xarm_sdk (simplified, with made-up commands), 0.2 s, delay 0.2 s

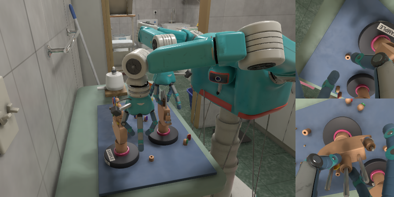R 410 48 182, -1 0 -100, 95 30 -1, 18, tips 0 -16 123, 76 0 122, 0 16 123, -79 0 121. L 569 191 169, 0 0 -100, 93 -36 0, 30, tips 0 22 123, 96 0 108, 0 -21 123, -96 0 108. Base. Camera 767 699 526, -37 -83 -41, -91 41 -1
right.set_servo_cartesian([409.8, 47.7, 182.5, -179.2, -0.1, 107.2])
right.set_gripper_position(121)
right.move_thumb(0.0, -15.8, 123.2)
right.move_index(76.0, 0.0, 121.7)
right.move_middle(0.0, 15.5, 122.7)
right.move_ring(-79.4, 0.0, 120.6)
left.set_servo_cartesian([568.7, 191.4, 169.2, 179.8, 0.0, 69.0])
left.set_gripper_position(201)
left.move_thumb(0.0, 21.9, 122.8)
left.move_index(96.1, 0.0, 108.4)
left.move_middle(0.0, -21.4, 122.9)
left.move_ring(-96.0, 0.0, 108.5)
base.move(0.0, 0.0, 0.0)

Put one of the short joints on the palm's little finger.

right.set_servo_cartesian([409.9, 47.8, 184.3, -179.2, -0.1, 107.3])
right.set_gripper_position(205)
right.move_thumb(0.0, -21.3, 123.5)
right.move_index(92.5, 0.0, 111.6)
right.move_middle(0.0, 21.2, 123.1)
right.move_ring(-93.8, 0.0, 110.2)
left.set_gripper_position(205)
left.move_thumb(0.0, 22.1, 122.9)
left.move_index(95.8, 0.0, 108.6)
left.move_middle(0.0, -20.9, 122.7)
left.move_ring(-95.7, 0.0, 108.8)
base.move(-0.2, 0.0, 0.0)
